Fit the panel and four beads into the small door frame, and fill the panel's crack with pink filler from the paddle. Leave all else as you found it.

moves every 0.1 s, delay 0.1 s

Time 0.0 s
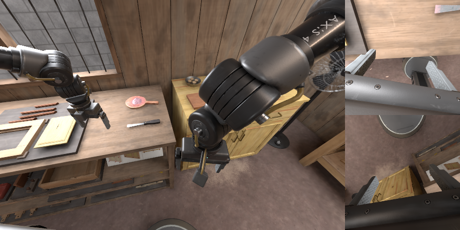C545 R522603297500600500400500508110e571497309 L413618351500600500600500492110e384512309

hold
R500498500 L500498500
R500493500e500493500 L500493500e500493500
R500486500e500486500 L500486500e500486500
R500479499e500480500 L500479499e500479500
R500474499e501476498 L500474499e500476499
R500472499e502474497 L501472499e500474498
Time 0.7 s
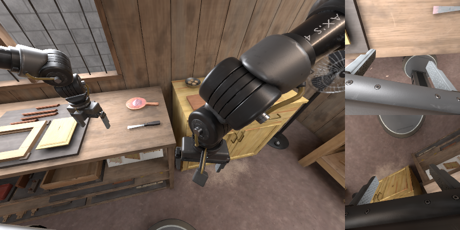C545 R522602297500600500400500508110e572495308 L412617351500600500600500492110e384510308

R500475500e501475498 L501474500e500476499
R500477500e501477500 L500477500e500477500
R501478501e500478500 L500478500e500478500
R500479500e500479501 L500479500e500478501
R500479500e499478501 L500478500e500478501
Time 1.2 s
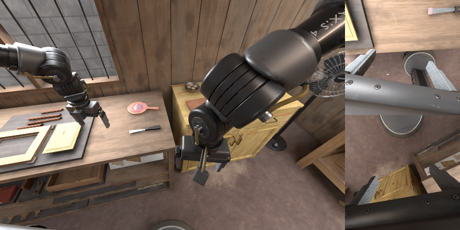C545 R522601297500600500400500508110e572496308 L413616351500600500600500492110e384511308

R500477499e500477500 L500477500e500477500
R500477500e500477500 L500477500e500478500
R500477500e500478500 L500477500e500478500
R500478500e500478501 L500478500e500478500
R500478500e500478500 L500478500e500478500
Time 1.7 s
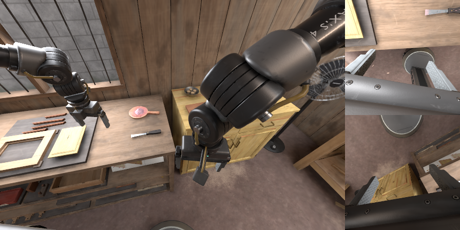C545 R522601297500600500400500508110e572496308 L412616352500600500600500492110e384511308

R501479500e500479501 L500479500e500479501
R501483500e498481503 L500483500e500481502
R500490499e497487504 L501489500e500486503
R500496499
R500499500 L500500500
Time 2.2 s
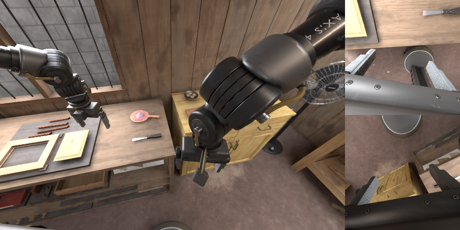C545 R522603297500600500400500508110e571497309 L413618352500600500600500492110e384512309

hold
hold
hold
hold
B500500503
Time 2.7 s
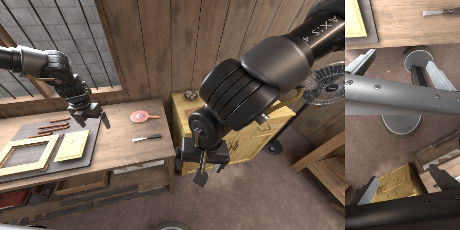C545 R522603297500600500400500508110e571497309 L413618352500600500600500492110e384512309

B500500509
B500500517
B500500525
L498499499 B500500531
R498500499 B500500538
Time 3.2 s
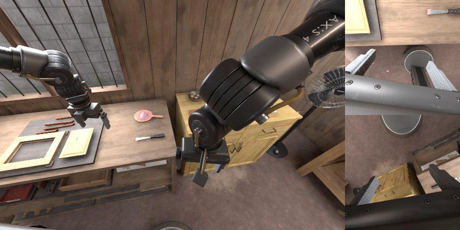C545 R522603297500600500400500508110e570497309 L412618351500600500600500492110e382512307

B500500544
L500500499 B500500551
L499500499 B500500556
B500500561
B500500565
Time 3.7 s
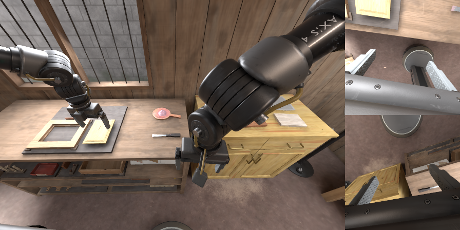C545 R522603297500600500400500508110e569497310 L412618351500600500600500492110e381512306

B500500570
B500500574
R500499500 L500500499 B500500577
B500500580
B500500582
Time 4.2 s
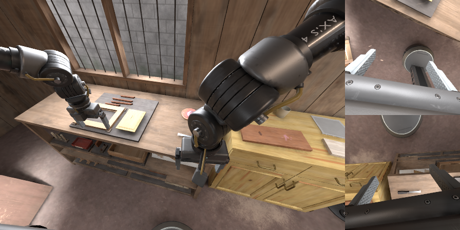C545 R522603297500600500400500508110e568497311 L412618351500600500600500492110e381512305

B500500583
R500500499 L500499499 B500500585
B500500585
B500500584
B500500583
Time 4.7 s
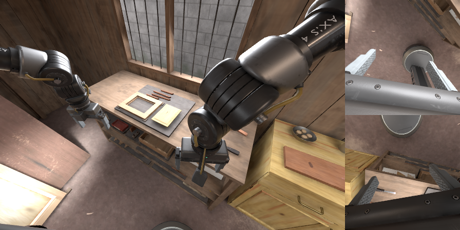C545 R522603297500600500400500508110e568497311 L412618351500600500600500492110e381512304

B500500581
B500500579
B500500576
B500500573
B500500568
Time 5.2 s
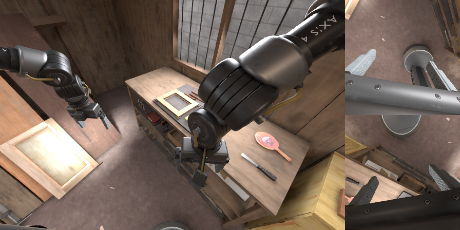C545 R522603297500600500400500508110e569497310 L412618351500600500600500492110e381512305

B500500564
B500500558
B500500554
B500500548
L501500500 B500500541
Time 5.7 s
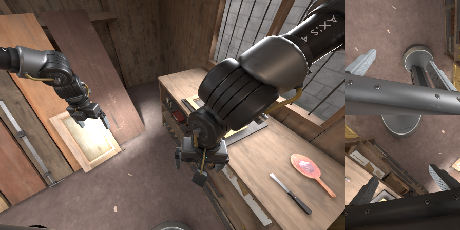C545 R522603297500600500400500508110e571497309 L412618351500600500600500492110e384512308

B500500535
B500500528
R502500500 L502499501 B500500521
B500500514
B500500507
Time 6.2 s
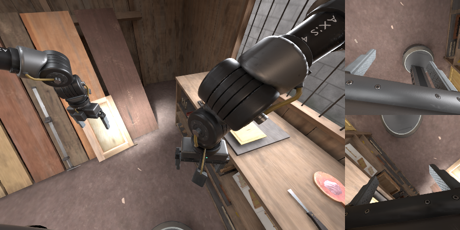C545 R522603297500600500400500508110e571497309 L412618351500600500600500492110e384512308

L502500500
hold
hold
hold
hold
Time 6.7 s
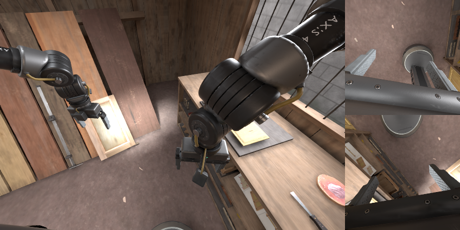C545 R522603297500600500400500508110e571497309 L413618351500600500600500492110e384512309

B501500500
B506500501
B514500502
B523500502
B532500503
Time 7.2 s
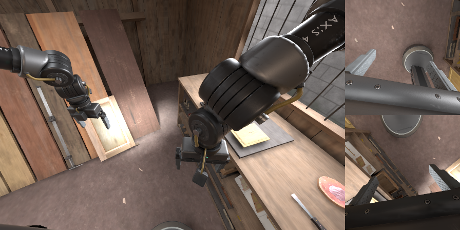C544 R522603297500600500400500508110e571497310 L413618352500600501600500492110e384512311

B540500504
B547500505
B553500506
B558500507
B562501507
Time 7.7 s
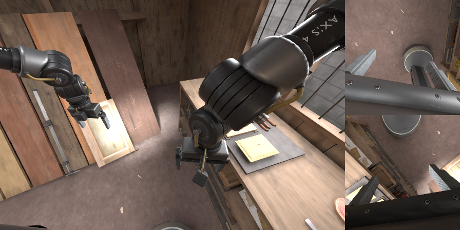C545 R522603297500600500400500508110e571497309 L413618352500600500600500492110e384512309

B566501507
B569500506
B570500505
B569501507
B568501508
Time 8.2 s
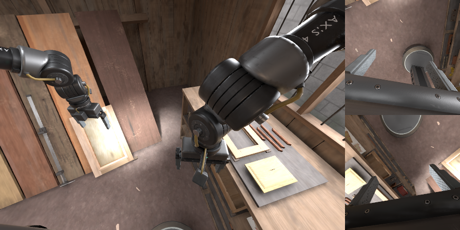C545 R522603297500600500400500508110e571497304 L413618351500600500600500492110e384512305

B566500506
B562500505
B558500506
B552500506
B545500505
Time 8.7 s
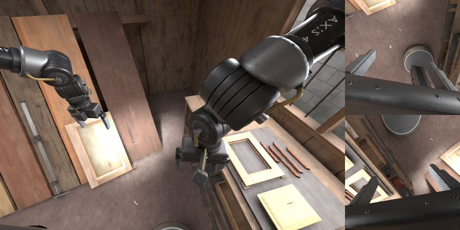C545 R522603297500600500400500508110e571497305 L413618351500600500600500492110e384512306

B538500504
B530500503
B521500502
B512500502
B505500499
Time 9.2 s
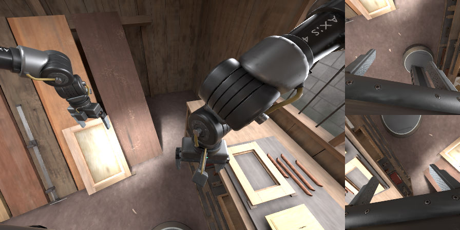C545 R522603297500600500400500508110e571497308 L413618351500600500600500492110e384512308

B503500491
B505500479
B509500465
R503501503 L503501504 B513500453
L504501505 B516499443
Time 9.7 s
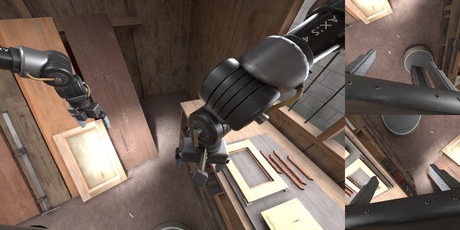C545 R522603297500600500400500508110e572497310 L413618352500600500600500492110e385512310

B518499435
R502500500 B519499430
B520499426
L501499498 B521499424
B521499424
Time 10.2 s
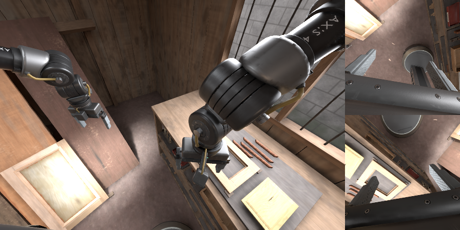C545 R522603297500600500400500508110e569497310 L413618352500600500600500492110e382512305

L501500501 B520499427
B518499433
B517499440
B514499449
L499499497 B511499460
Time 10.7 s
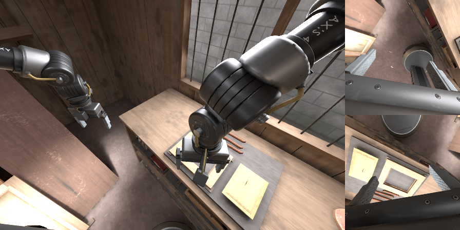C545 R522603297500600500400500508110e569497309 L413618352500600500600500492110e382512306

B507500474
L497500498 B504500488
R497499499
hold
L499499498
